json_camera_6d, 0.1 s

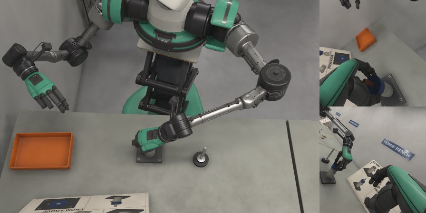R -330 -1 1035, 38 76 53, 57 26 -78, 34, tips 15 23 124, 23 71 125, 7 72 125, -10 40 66, -22 39 60. L -40 133 1118, -1 44 90, 100 -1 2, 41, tips 13 -17 124, 24 -73 125, 6 -74 125, -9 -40 59, -21 -40 54. Base. Camera 1163, 1 -46 -89
{"right": {"position": [-0.330, -0.001, 1.035], "rotation": [0.729, -0.600, 0.330, 0.570, 0.263, -0.779], "gripper": 0.034, "thumb": [0.015, 0.023, 0.124], "index": [0.023, 0.071, 0.125], "middle": [0.007, 0.072, 0.125], "ring": [-0.010, 0.040, 0.066], "little": [-0.022, 0.039, 0.060]}, "left": {"position": [-0.040, 0.133, 1.118], "rotation": [-0.017, -0.897, 0.443, 1.000, -0.011, 0.016], "gripper": 0.041, "thumb": [0.013, -0.017, 0.124], "index": [0.024, -0.073, 0.125], "middle": [0.006, -0.074, 0.125], "ring": [-0.009, -0.040, 0.059], "little": [-0.021, -0.040, 0.054]}, "base": [0.000, 0.000, 0.000]}

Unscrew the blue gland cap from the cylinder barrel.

{"right": {"position": [-0.330, -0.001, 1.035], "rotation": [0.729, -0.600, 0.331, 0.570, 0.264, -0.778], "gripper": 0.034, "thumb": [0.015, 0.023, 0.124], "index": [0.023, 0.071, 0.125], "middle": [0.007, 0.071, 0.125], "ring": [-0.010, 0.041, 0.066], "little": [-0.021, 0.039, 0.059]}, "left": {"position": [-0.041, 0.132, 1.117], "rotation": [-0.383, -0.830, 0.406, 0.924, -0.334, 0.188], "gripper": 0.026, "thumb": [0.019, -0.063, 0.107], "index": [0.021, -0.050, 0.118], "middle": [0.005, -0.050, 0.116], "ring": [-0.009, -0.040, 0.058], "little": [-0.021, -0.040, 0.053]}, "base": [0.000, 0.000, 0.000]}
